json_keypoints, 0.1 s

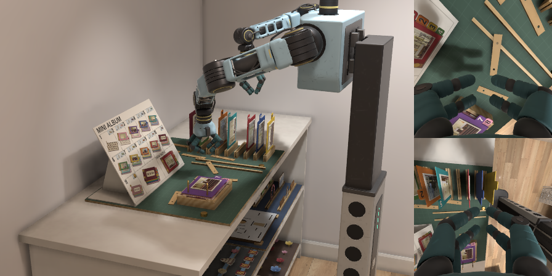R 400 -218 1121, -20 -3 -98, -97 -15 20, 9, tips 19 -13 131, 19 13 131, -19 13 131, -19 -13 131. L 497 27 915, 1 -11 -99, -69 -72 7, 21, tips 19 19 109, 19 -18 109, -19 -18 109, -19 18 109. Base. Camera -439 1876 1669, 43 -85 -32, -89 -45 0
{"right": {"points": [423.5, -214.0, 1238.2, 413.7, -216.0, 1117.7, 385.3, -220.3, 1123.6], "thumb": [18.6, -12.9, 130.8], "index": [18.6, 12.6, 131.0], "middle": [-18.6, 12.9, 131.2], "ring": [-18.6, -13.0, 131.1]}, "left": {"points": [495.4, 39.7, 1034.4, 482.3, 12.0, 916.6, 510.8, 41.3, 913.7], "thumb": [18.6, 18.7, 108.7], "index": [18.6, -18.5, 108.9], "middle": [-18.6, -17.9, 108.6], "ring": [-18.6, 18.0, 109.3]}, "base": [0.0, 0.0, 0.000]}

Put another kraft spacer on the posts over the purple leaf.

{"right": {"points": [421.5, -223.5, 1237.3, 412.0, -224.4, 1116.7, 383.6, -228.7, 1122.6], "index": [18.6, 12.7, 131.0], "middle": [-18.6, 12.7, 131.3], "ring": [-18.6, -12.5, 131.2]}, "left": {"points": [493.4, 31.5, 1035.7, 480.4, 4.7, 917.6, 509.2, 34.3, 915.0], "thumb": [18.6, 19.1, 108.9], "index": [18.6, -18.2, 108.9], "middle": [-18.6, -18.0, 108.5], "ring": [-18.6, 17.9, 109.3]}, "base": [-4.4, -15.2, -0.055]}
